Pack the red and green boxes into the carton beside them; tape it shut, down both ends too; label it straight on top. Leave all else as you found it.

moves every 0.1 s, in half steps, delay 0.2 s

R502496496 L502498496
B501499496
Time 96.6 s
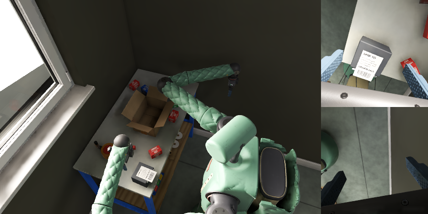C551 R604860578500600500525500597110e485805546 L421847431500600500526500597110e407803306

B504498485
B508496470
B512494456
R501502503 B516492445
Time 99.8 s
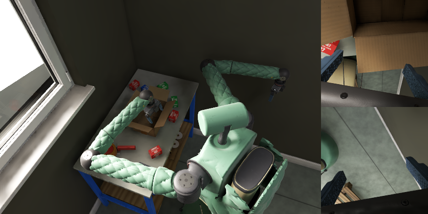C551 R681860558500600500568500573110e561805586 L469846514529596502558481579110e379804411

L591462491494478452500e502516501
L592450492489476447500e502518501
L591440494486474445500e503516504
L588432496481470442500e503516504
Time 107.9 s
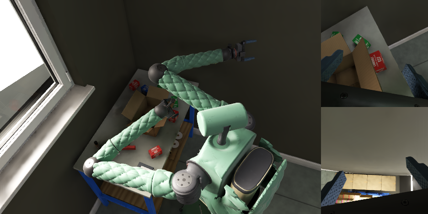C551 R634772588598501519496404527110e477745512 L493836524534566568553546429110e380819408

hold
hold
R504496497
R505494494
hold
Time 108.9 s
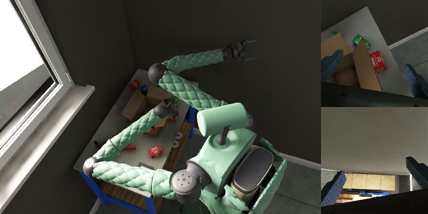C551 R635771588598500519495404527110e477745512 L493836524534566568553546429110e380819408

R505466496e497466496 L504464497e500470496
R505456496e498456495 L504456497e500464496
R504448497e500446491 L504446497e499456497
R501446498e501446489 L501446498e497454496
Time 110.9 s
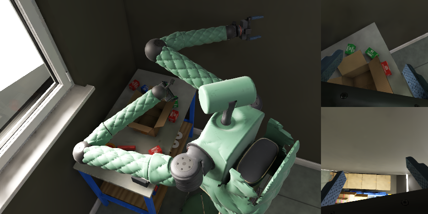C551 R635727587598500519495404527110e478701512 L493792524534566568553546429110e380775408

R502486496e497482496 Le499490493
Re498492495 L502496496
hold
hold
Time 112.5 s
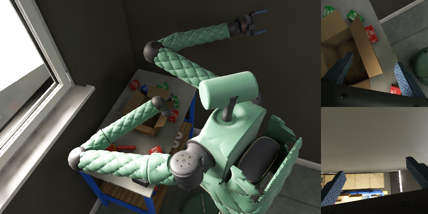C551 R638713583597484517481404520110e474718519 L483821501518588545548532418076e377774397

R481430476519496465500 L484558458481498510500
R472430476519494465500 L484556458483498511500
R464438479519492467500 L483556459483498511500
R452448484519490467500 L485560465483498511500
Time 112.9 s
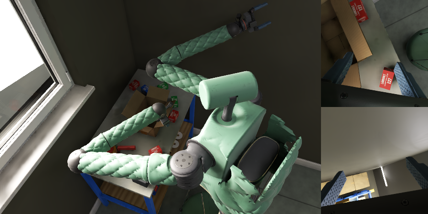C551 R634698578590458515457410507110e475756527 L478835491510594532547524415076e377776394

R442456490519486467500 L485562469483496511500
R436462493519484467500 L485564472481496510500e504512509
R430472499517480468500 L484564474481498510500
R427482505513476471500 L484564478483498511500
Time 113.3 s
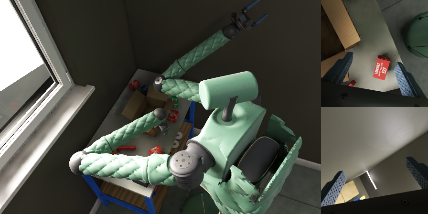C551 R621688576575436516437423489110e484791528 L474849484501598518548516414076e378780395

R424486507513476471500 L484568478483498511500
R422492511513474471500 L481564476483498511500
R418504514510470472500 L476562474483498511500
R418510514508468472500 L474560473484498510500
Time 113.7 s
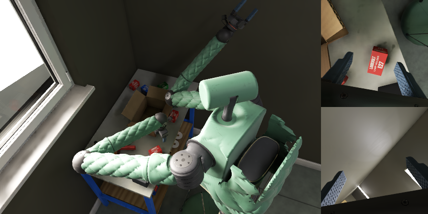C551 R603686579556420521426440469110e502823526 L470864480493600505548508413076e380784398

R414516518508466472500 L477552474485498508500e505512507
R414524522505462473500 L483536480489498508500e504506509
R408532524501460471500 L486528484492498507500
R407542526499458472500 L492516489494500503500
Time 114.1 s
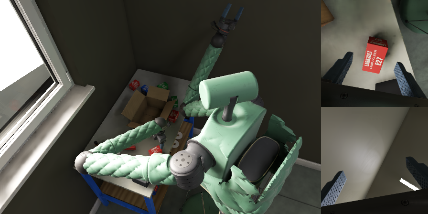C551 R583690583532410529427457446110e529849521 L465876475487599494549501413076e381787399

R402552527496452473500 L498504495497500501500
R398562530493448471500
R392574534489446469500
R396580531485444472500 L501498498
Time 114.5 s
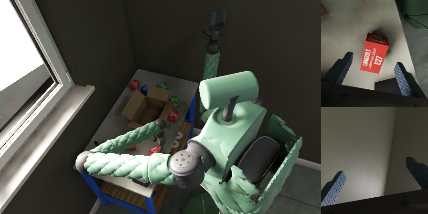C551 R561702590501407537443468424110e564866516 L464878474485599491549500413076e382788399

R396588531482442475500
R397592529477442474500
R399590524476444474500
R400594522473446474500
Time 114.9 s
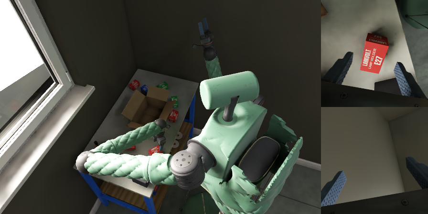C551 R539722597467416542474465410110e601869514 L464878474485599491549500413076e381788399

R403592521469446477500
R399592517466446475500
R399592512464450474500
R398592510461452475500
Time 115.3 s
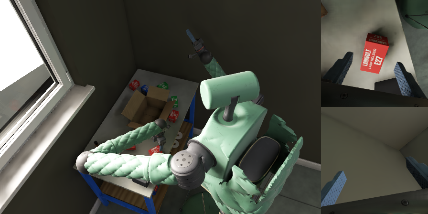C551 R517743602437434540503447415110e632857522 L464878474485599491549500413076e381788399

R395590506458454476500
R402588502455458474500
R404588502452462470500
R418586505453472473500
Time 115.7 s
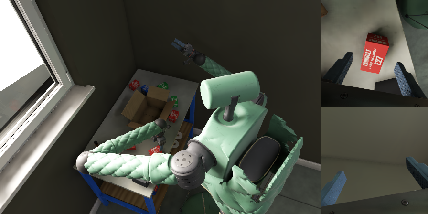C551 R494764605415458531517421441110e648834540 L464878474485599491549500413076e381788399

R432582509453480473500
R444580511453486473500
R456582520449494473500e485394571
R466586525446502474500e475420557
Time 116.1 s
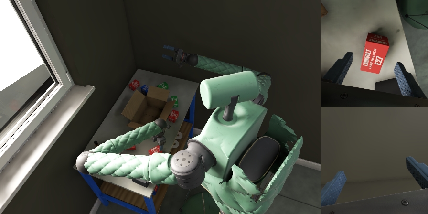C551 R478784607404486526507403476110e652808558 L464878474485599491549500413076e381788399

R474590527447508472500e468432549
R481598531446514469466e462444543
R484606530445520467500e452460540
R487608525448522466500
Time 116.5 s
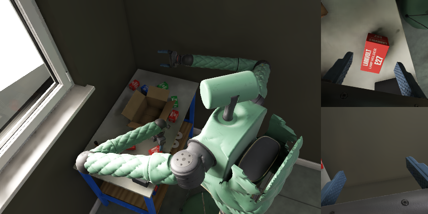C551 R472806614406517530488402517110e647795567 L464878474485599491549500413076e381788399

R488610519452522463500
R489612512454520458500
R491610504457516453500
R491610500459512449500
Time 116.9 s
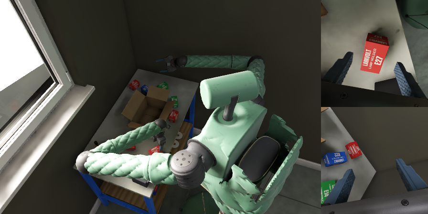C551 R469831619422553531469422555076e636793573 L464878474485599491549500413076e381788399

R494602499463510446500
R497598501466508444500
R504594509469508443500
R512586520473508443500
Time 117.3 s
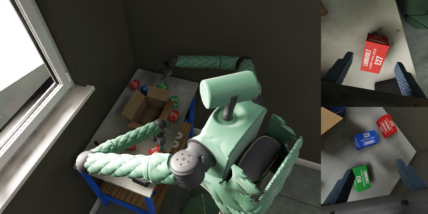C551 R468856620452587515450459576076e616797577 L464878474485599491549500413076e381788399

R518574525481508447500
R524562528488508455500
R526546523493508467500
R525532518497508476500
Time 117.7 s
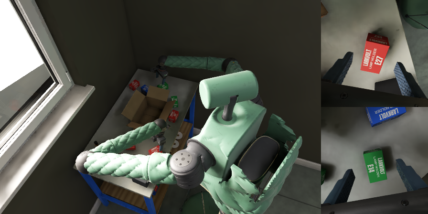C551 R471873626489599501445493583076e595800579 L463878474485599491549500413076e381788399

R513514509
R504502500500502496500
hold
R499496497
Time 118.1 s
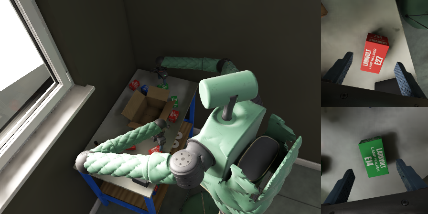C551 R475878629500600499448501585076e590801579 L464878474485599491549500413076e381788399

hold
hold
R499496497 L501498498
L501498498
hold
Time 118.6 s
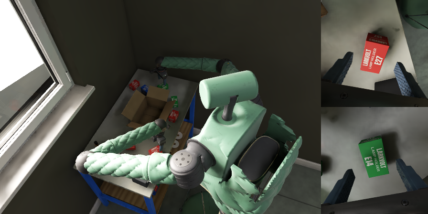C551 R474878629501600499448501586076e589801579 L464878474485599491549500413076e381788399

hold
R501518498 L499482497503492504500
R501538498502498501500 L498460499504484509500
R501548498e469520490 L496434498508472515500
R503544499e468518492 L495416497512462520500
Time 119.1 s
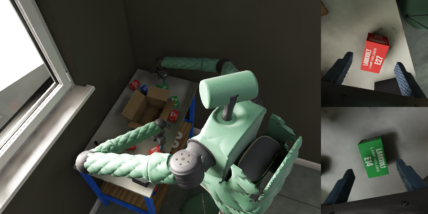C551 R474882629501600499448501585076e589803578 L463876474483598492553502415076e381787399

R502540496500500500500 L486408497515456524500
R500534496500500500470 L473416495514454525500
R500518496 L444450491518452525500e491476486
R501502498 L420494489521452525500
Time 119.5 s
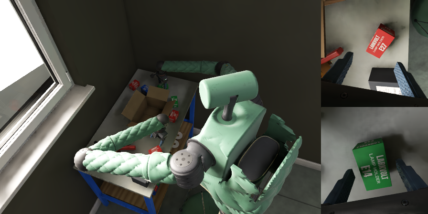C551 R475892629500600499447501585076e587806577 L461858474470595494573519435076e380782401

L422534489520458522500
L439554491518464521500
L462550496516472517500
R501494498500500500496 L478536495511482510500
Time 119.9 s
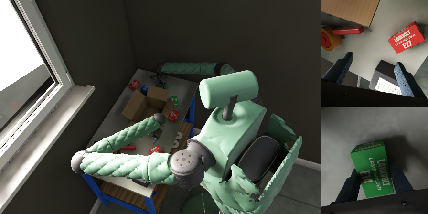C551 R474893629500600500447500585049e586806576 L446860472456590495585540467076e379784393

R501474498 L490516497506492505500
R501450498
R502442496 L502498496
R501446494
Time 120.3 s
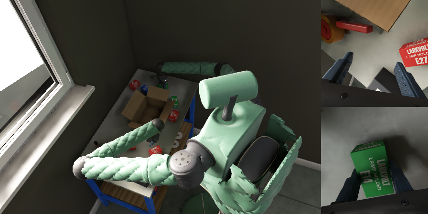C551 R474890629500600500447500585049e588804577 L441866472450587496585548480076e380788391

R499466497
hold
R499496497
hold
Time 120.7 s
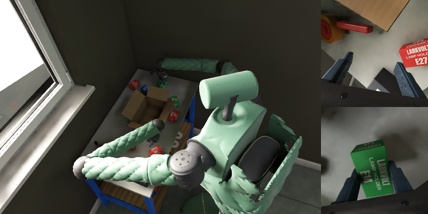C551 R475882629500600500447501585048e589802578 L441866472450587496585548480076e380788391

hold
hold
R502494496
L500496496
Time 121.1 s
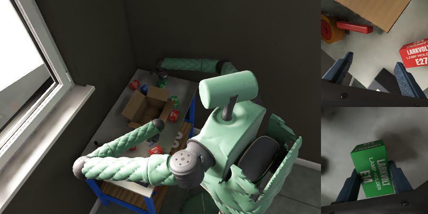C551 R474882629500600499447501585048e589802578 L441866472450587496585548480076e380788391

hold
hold
hold
R498472487500506500500 L510484498496506495500
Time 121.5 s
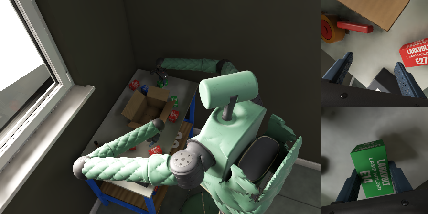C551 R475882629500600500447501585048e589802578 L441866472450587496585548480076e379788391

R494448477500512500500 L523468499490514493500
R490420463500520500500e491480509 L538448500487526486500e496464525
R487400452501528498500e490474511 L554440501481536481500
R484390444501532498500e488476510 L572456504478542477500
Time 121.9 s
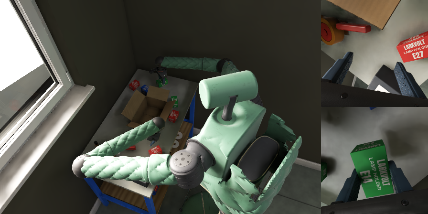C551 R473872625500600500455500589048e592799580 L446860472455589495585541468076e379784394

R481394438498532499500e483482507 L584490504479546475500
R474406421498534499500e475490505 L564534502482548475500
R468426406498534499500 L536572501484548474500
R464454393499534497500 L515590497486544475500
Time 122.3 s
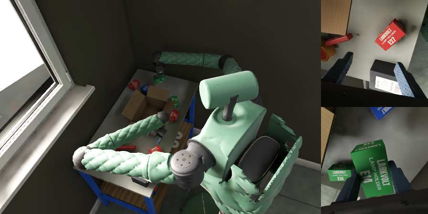C551 R469850611501600500479500598048e592793582 L461858474470595494573519435076e380781402

R461476385499534497500 L506586497489540478500
R464502384498532499500 L503564495492530485500
R464522384500534500500 L502542496497520489500
R469548396501534498500e453546478 L504520497498510495500
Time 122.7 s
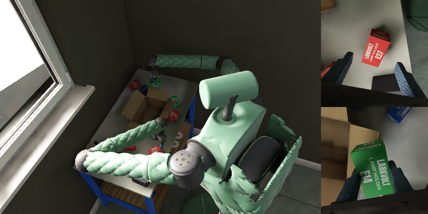C551 R461845587502600499504501600048e586798580 L463876474483598492553502415076e381787400

R471568408500532500500e455550474 L504504497
R474584421500532500500
R481592433500528500500
R486584454500520500500
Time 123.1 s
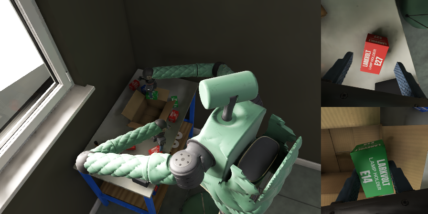C551 R454860567502600499530500596048e579809575 L464879474485598492549500413076e382788399

R492574473500512500500
R496570486
R501568494
R501556498
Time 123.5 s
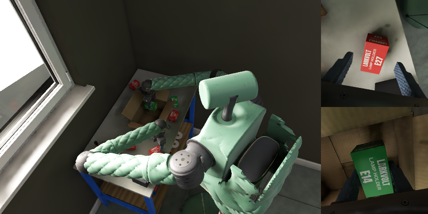C551 R452878561503600499539500592048e577818569 L464879474485599492549500413076e382788399

R501542498e485514490
R501532498e483508493
R499526497500500500510
R499512497500500500508
